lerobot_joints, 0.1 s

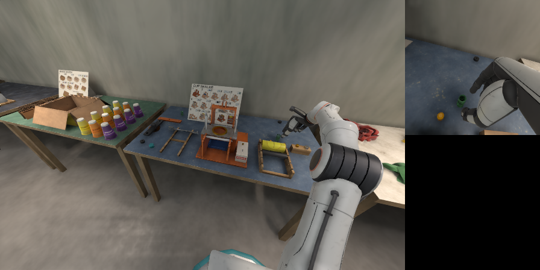R joints 18 41 59 10 50 -22, 861 -154 83, 10 29 -95, 96 -27 2, 24, tips 21 34 177, 21 99 178, 9 62 105, -14 57 94, -30 55 84. Torso joints 265. Base. Head 15 37. Camera 26 178 606, 77 21 -60, 26 -97 0
{"j1.pos": 18.2, "j2.pos": 41.0, "j3.pos": 59.1, "j4.pos": 10.0, "j5.pos": 50.1, "j6.pos": -21.7, "grip.pos": 18, "thumb_x.pos": 21.0, "thumb_y.pos": 34.4, "thumb_z.pos": 176.9, "index_x.pos": 21.4, "index_y.pos": 98.5, "index_z.pos": 178.1, "middle_x.pos": 9.2, "middle_y.pos": 61.6, "middle_z.pos": 105.2, "ring_x.pos": -13.8, "ring_y.pos": 57.0, "ring_z.pos": 94.1, "little_x.pos": -30.3, "little_y.pos": 55.5, "little_z.pos": 84.5, "t1.pos": 265.0, "forward.pos": 0.0, "left.pos": 0.0, "turn_left.pos": 0.0, "pan.pos": 15.1, "tilt.pos": 37.0}

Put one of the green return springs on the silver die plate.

{"j1.pos": 18.0, "j2.pos": 41.4, "j3.pos": 59.2, "j4.pos": 10.2, "j5.pos": 49.4, "j6.pos": -21.4, "grip.pos": 18, "thumb_x.pos": 20.9, "thumb_y.pos": 34.5, "thumb_z.pos": 177.0, "index_x.pos": 21.2, "index_y.pos": 98.5, "index_z.pos": 178.1, "middle_x.pos": 9.1, "middle_y.pos": 61.7, "middle_z.pos": 105.4, "ring_x.pos": -13.8, "ring_y.pos": 57.1, "ring_z.pos": 94.2, "little_x.pos": -29.9, "little_y.pos": 55.6, "little_z.pos": 84.2, "t1.pos": 264.9, "forward.pos": 0.1, "left.pos": 0.0, "turn_left.pos": 0.0, "pan.pos": 15.1, "tilt.pos": 37.0}
